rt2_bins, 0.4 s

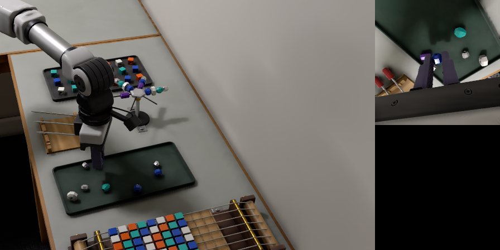R 629 -99 51, 1 -1 -100, -58 -82 0, 16. Base. Camera 280 -969 930, 43 64 -64, 86 -50 7

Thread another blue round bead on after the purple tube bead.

0 151 192 145 129 129 173 255 128 128 128
